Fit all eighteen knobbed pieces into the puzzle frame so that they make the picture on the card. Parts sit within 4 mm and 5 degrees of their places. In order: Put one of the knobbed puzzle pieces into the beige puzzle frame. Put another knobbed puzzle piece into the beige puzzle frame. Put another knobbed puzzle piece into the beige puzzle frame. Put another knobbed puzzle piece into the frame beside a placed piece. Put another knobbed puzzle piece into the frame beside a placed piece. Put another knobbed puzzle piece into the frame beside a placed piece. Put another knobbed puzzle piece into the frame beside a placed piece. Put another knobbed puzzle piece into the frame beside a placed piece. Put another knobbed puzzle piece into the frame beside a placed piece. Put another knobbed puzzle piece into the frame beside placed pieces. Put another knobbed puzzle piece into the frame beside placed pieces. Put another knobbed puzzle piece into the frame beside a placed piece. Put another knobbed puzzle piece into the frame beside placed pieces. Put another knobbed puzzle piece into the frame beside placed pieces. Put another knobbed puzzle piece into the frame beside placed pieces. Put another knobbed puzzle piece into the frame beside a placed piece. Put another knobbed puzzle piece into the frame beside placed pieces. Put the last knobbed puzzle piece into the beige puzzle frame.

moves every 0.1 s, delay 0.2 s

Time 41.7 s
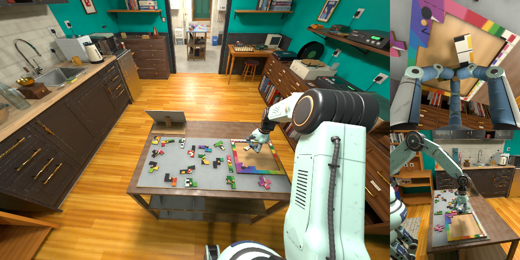C545 R600658371500600499529501596007t500489632i510506632m490506631e578545305

R551509526500525500500t500510493i486491489m514492489
R545514522501522499500
R535517518501517499500
R519520510501509499500
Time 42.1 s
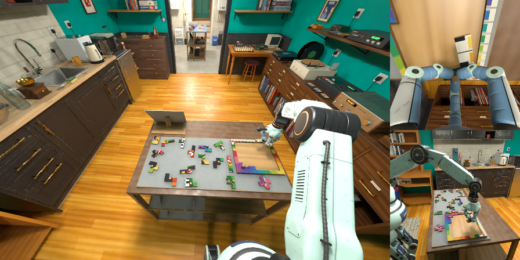C545 R623661381499600499563501578007t500489632i510506632m490506631e590565311

R506521504
R500513501t500509494i488493490m512493491
Rt500507496i490494493m509494493
hold
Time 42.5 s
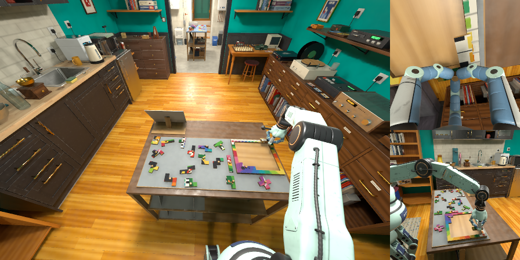C545 R630669385500600500572500570007t500489632i510506632m490506631e593575313

hold
hold
hold
hold
hold
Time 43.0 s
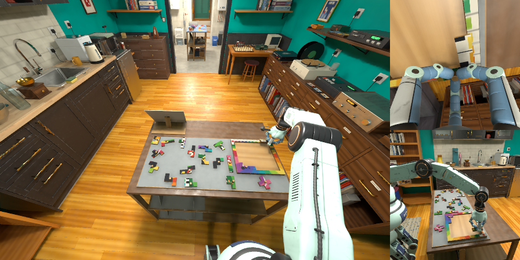C545 R630670385500600500571500570007t500489632i510506632m490506632e593574313

hold
R500501500
R500503500
R500505500
R500506500
R500506499501500500500
R500505499
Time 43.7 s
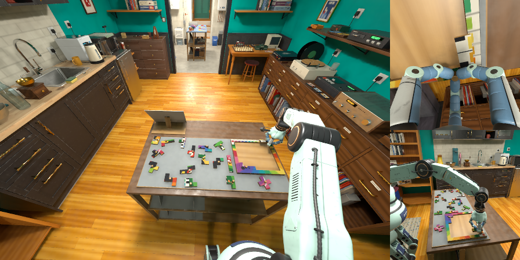C545 R630672385500600500571500570007t500489632i510506632m490506632e593576313

R500505499
R500506500
R500506500501500499500
R500505500
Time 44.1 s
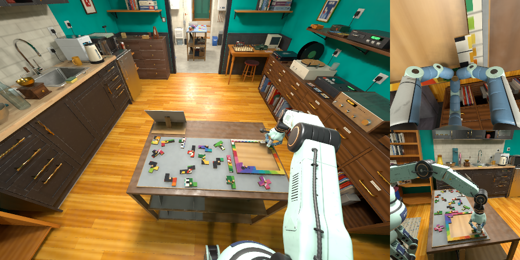C545 R630674385500600501571499570007t500489632i510506632m490506632e593576313

R500505499
R500506500
R500506500
R501505501
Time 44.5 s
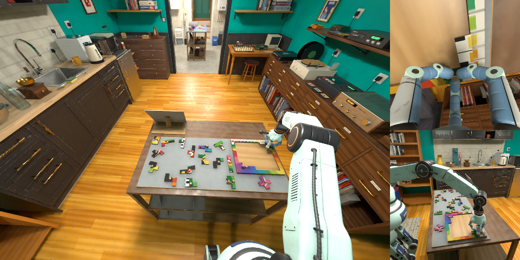C545 R630677384501600502571498570007t500489632i510506632m490506632e593577313

R501504501
R501504500
R501503500
R500502500
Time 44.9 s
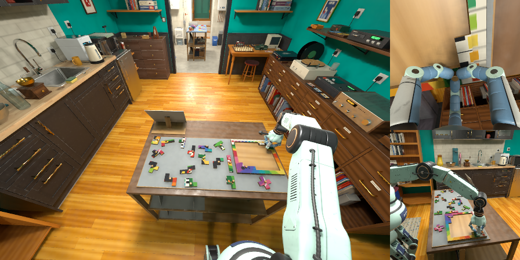C545 R630679385501600502571498570007t500489632i510506632m490506632e593579314

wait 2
Rt500505497i493495495m507496495
Rt500501499i498498499m502499499
Rt500499500i501501500m499501500
Rt500496500i503502500m497502500
Rt500495500i505503500m495503500
Rt500491500i508504500m493504500
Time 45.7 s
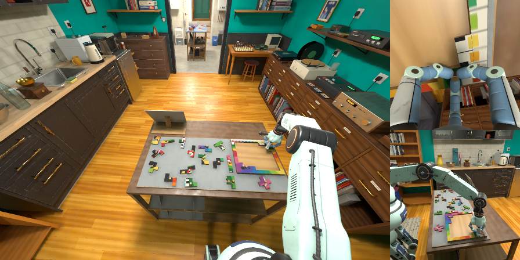C545 R630679385501600502571498570009t500487632i511507632m489507632e593579314

Rt500494500i506503500
Rm497502501
R500497500
R497487501
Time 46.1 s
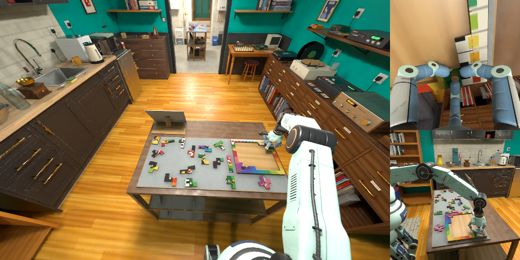C545 R630679385501600502571498570025t500479632i517510632m483510632e593579314

R488479502500499500500
R468480503500497500500t500500501
R449484506499494500500i500500501
R439488507499493500500
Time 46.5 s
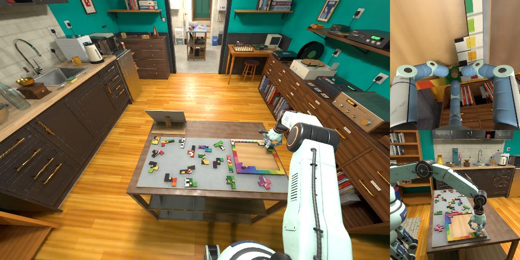C545 R626673385501600502571498571026t500479632i518511632m482511633e589571313

R436492507499493501500
R437495507500493501500
R436495508500493501500
R437496508499493500500
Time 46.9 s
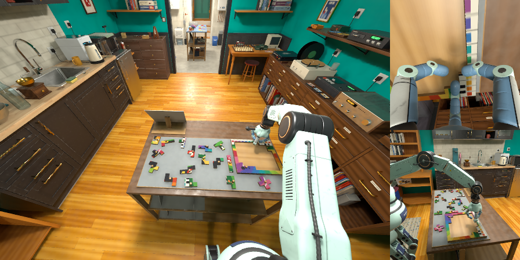C545 R600668389501600501563499578026t500479633i518511633m482511633e575562315

R437497508499493500500
R437498507500493501500
R435498507500493501500
R436498507500493500500
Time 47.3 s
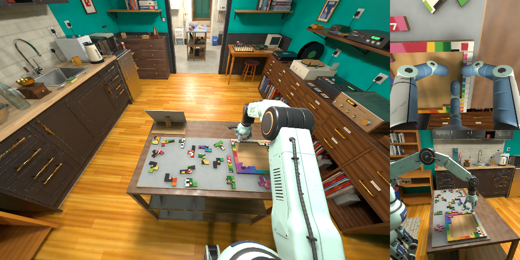C545 R573667393501600501554499584026t500479633i518511633m482511633e561560317

R436498508500492500500
R437499508499493501500
R437500508499493501500
R437500508500493501500
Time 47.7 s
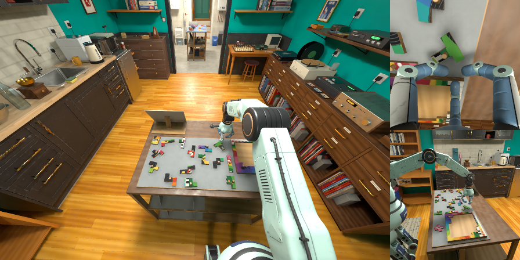C545 R544666396501600501545499589026t500479633i518511633m482511633e547564319

R439500508500493500500
R444501507500494500500
R453502506500494501500
R465501505500496501500
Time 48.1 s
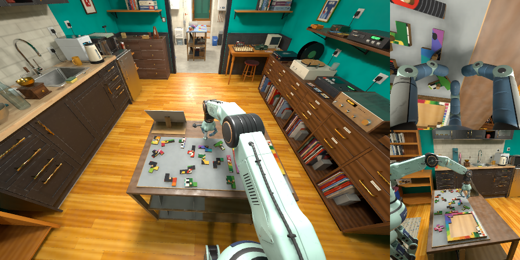C545 R517666400501600500535500594026t500479633i518511633m482511633e533575320

R475502503500497500500
R487501502
R496501501
hold
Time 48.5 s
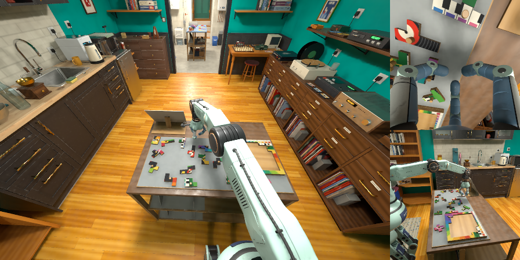C545 R503667401501600499530500595026t500479633i518511633m482511633e527585320

hold
hold
hold
B500502500
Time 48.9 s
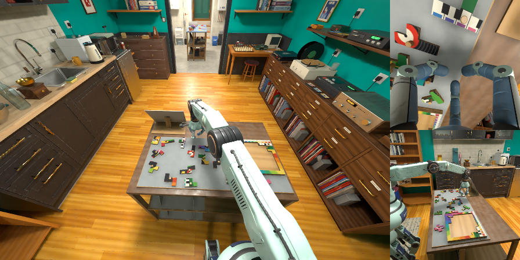C545 R503667402500600500530500595026t500479633i518511633m482511633e527585320

B499509500
R499500500 B499517500
B498524500
B498529500
B498531500
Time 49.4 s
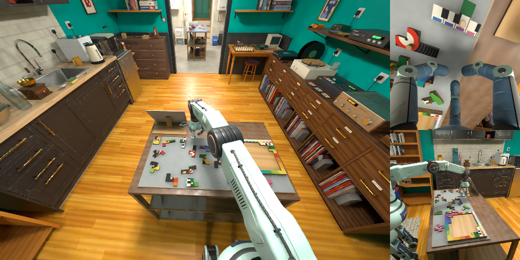C545 R503667402500600500530500595026t500479633i518511633m482511633e525585320

B498529500
B498524500
B499518500
B500509500
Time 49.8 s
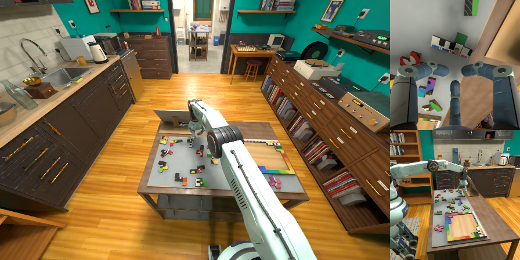C545 R503667402500600500530500595026t500479633i518511633m482511633e526585320

hold
hold
hold
hold
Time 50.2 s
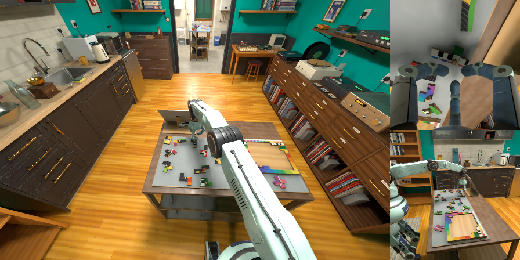C545 R503667402500600500530500595026t500479633i518511633m482511633e527585320

hold
hold
hold
R500508500
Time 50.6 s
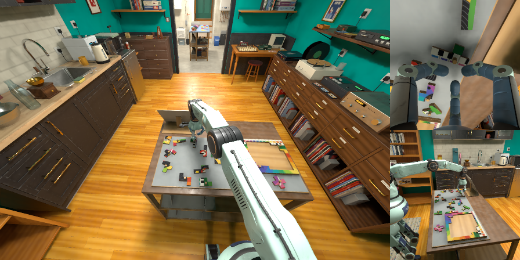C545 R503667402500600500530500595026t500479633i518511633m482511633e527585320

R499515500
R499518500
R499515500
R500509500
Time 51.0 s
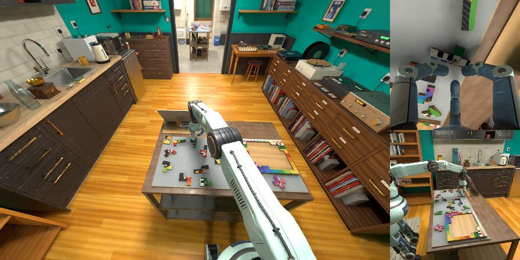C545 R503671402500600500530500595026t500479633i518511633m482511633e527588321

hold
hold
hold
R500510500t500505500i495497500m504497500
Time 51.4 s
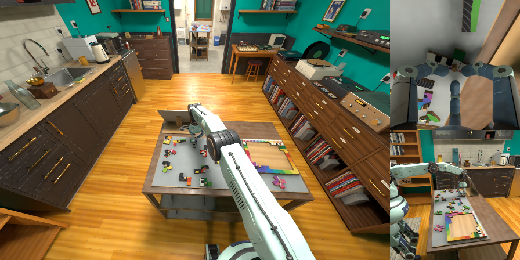C545 R503674402500600500530500595026t500479633i518511633m482511633e527590321

R501518500501500501500
R501517500t500505500m504497500
R500510500t500504500i495497500m505497500
R500506500t500504500i495497500m505497500
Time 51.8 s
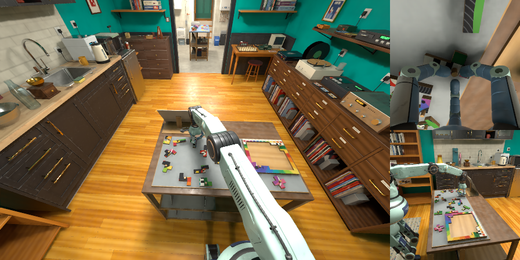C545 R503680401500600500530500595017t500484633i514508633m486508633e527592321

Rt500504500
Rt500500499i495497500m505497500
Rt500502498i496498497m503498497
Rt500507495i491494492m509495492
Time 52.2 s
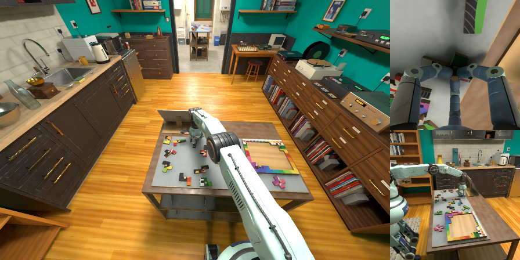C545 R503681402499600501530500595009t500486633i510506634m490506634e527593321

R500499500t500512492i486492487m514493487
R500487500t500512492i485491487m515492488
R503475499500498500500
R520469498500491500500
R540469497499482500500
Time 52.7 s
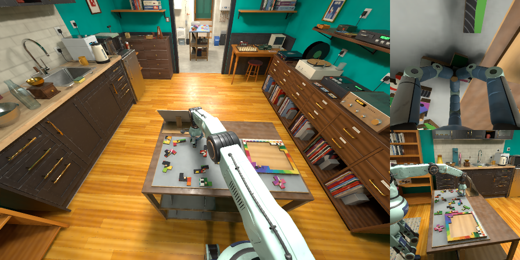C545 R503677401499600501529500596007t500488632i509505632m491505632e528588321

R553475497499476500500
R559483496500473500500
R561489495500471500500
R562491496500471500500
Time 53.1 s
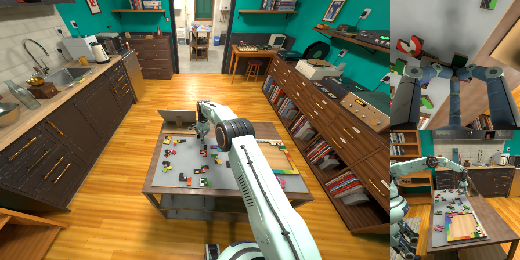C545 R521666400499600500501500600007t500488632i509505632m491505632e539570320

R563494496499471499500
R563496496499471499500
R563498496500470500500
R562499496500470500500
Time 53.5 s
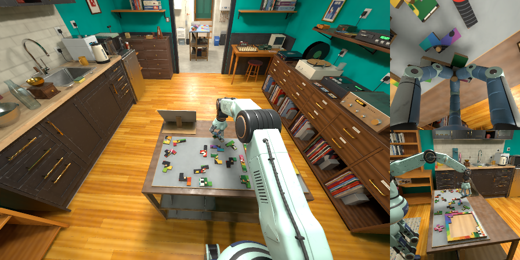C545 R548663398499600500459500591007t500488632i509505632m491505632e553563319

R563500496500470499500
R562502496500471499500
R562505496500471500500
R560508496500472500500
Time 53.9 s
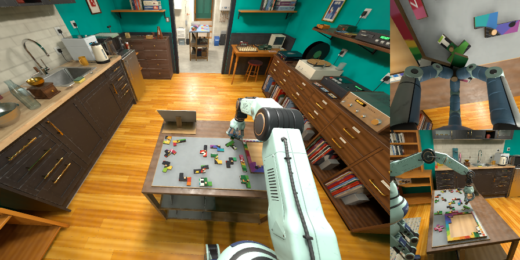C545 R576662396499600500423500564007t500488632i509505632m491505632e567563317

R552512497500476499500
R542516498501480499500
R524520499500488499500
R508521499500496500500
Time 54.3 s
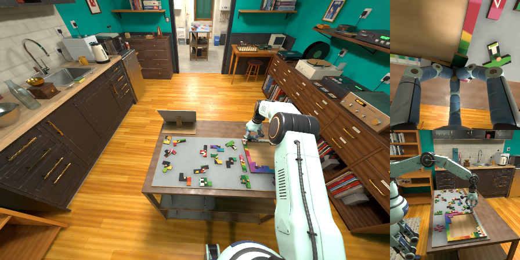C545 R600667394500600500405500531007t500488632i509505632m491505632e578571317

R500513500
hold
hold
hold
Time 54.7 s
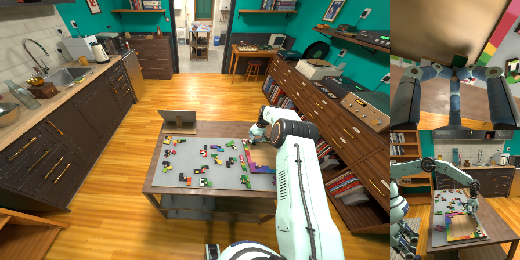C545 R604673393499600500403499524007t500488632i509505632m491505632e580575318

R499502500
R499504500
R499505500
R499505500
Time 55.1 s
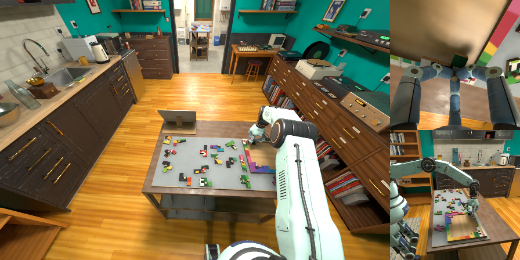C545 R604674394500600500403500524007t500488632i509505632m491505632e580575318

R498506500
R499506500
R500505500i486491488m514491488
R500504501
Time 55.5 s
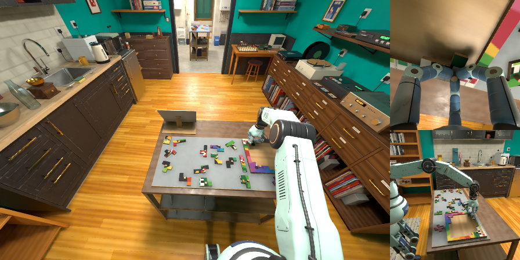C545 R604677393500600500403500524007t500488632i509505632m491505632e580577319

R500505501
R500505501
R500504500
hold
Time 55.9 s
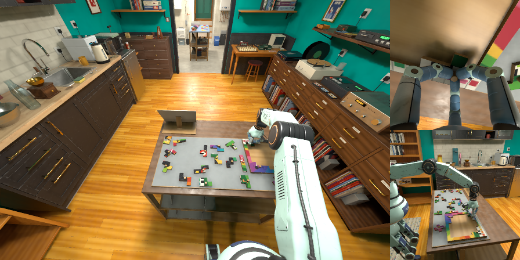C545 R604679394500600500403500524007t500488632i509505632m491505632e580579319

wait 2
Rt500506496i492495494m508495494
Rt500501500i499499500m501499500
Rt500498500i502501500m498501500
Rt500496500i503502500m496502500
Rt500492500i508504499m492504499
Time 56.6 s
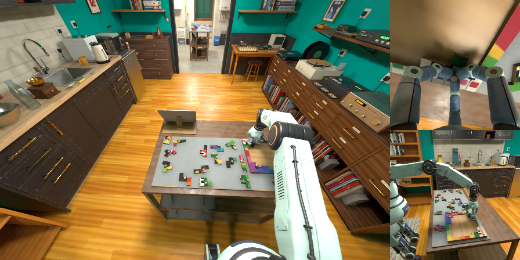C545 R604679394500600500403500524009t500486633i510506633m490506633e580579319

Rt500491501i508505500m492505500
Rt500496500i506503500m495503500
hold
R500495500
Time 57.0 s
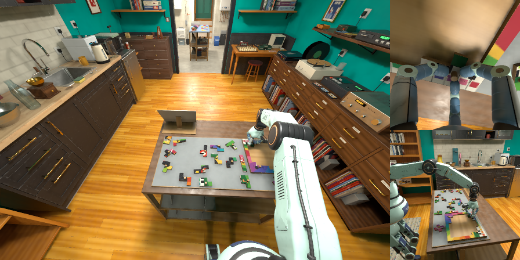C545 R604679394500600500403500524026t500478633i517510632m482510632e580579319

R500484500
R490477499500505500500
R471477496500517500500
R454482494499528500500
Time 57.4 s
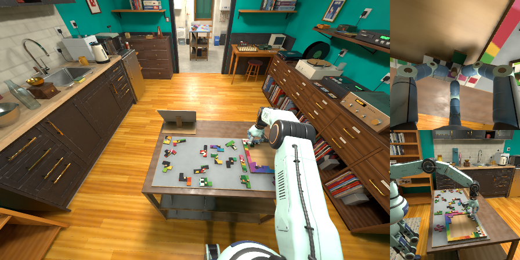C545 R602673394500600500404500527026t500479632i518510632m482510632e578574318

R446488493499533500500
R443495492500535500500
R441498492500537500500
R441501492499537500500
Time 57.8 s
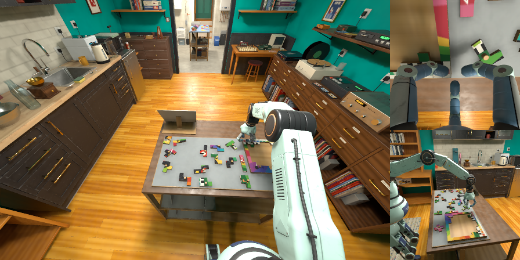C545 R580668391500600500426500567026t500479632i518510632m482510632e567561317

R443504493499535500500
R448507494500532500500
R455509494500528500500
R466512495500521500500
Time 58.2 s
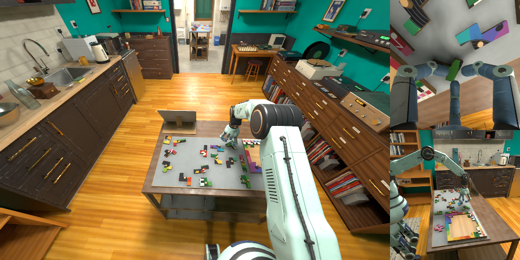C545 R555670389501600500470500595026t500479632i518510632m482510632e554558316

R479515498500513501500
R490514499500507501500
R497507500
hold
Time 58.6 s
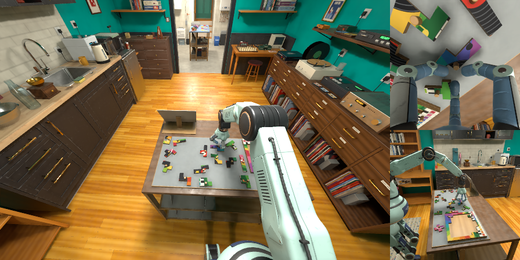C545 R545675387500600500492500600026t500479632i518510632m482510632e549560317

R500500500500500500500
hold
R500500500
hold
R500503500t500506500i496498500m504498500
R500510501
